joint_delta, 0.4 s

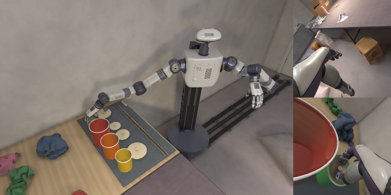R joints 9 56 45 50 21 -58 8, 333 -895 109, 0 -10 -99, 43 -90 9, 27, tips 15 26 124, 23 68 125, 6 68 125, -10 41 63, -21 39 58. L joints 55 53 -23 135 64 -113 53, 440 250 342, 0 0 -100, -100 0 0, 96, tips 15 12 123, 21 -106 124, 4 -106 125, -13 -107 122, -28 -104 102. Torso joints 680. Base. Camera 1499 -494 1253, -78 2 -62, 4 100 -2

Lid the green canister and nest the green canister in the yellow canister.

R393459610663520406492501t500500500i500500500m500500500r500499502l500500501 L500501501501501500501500 B500500500
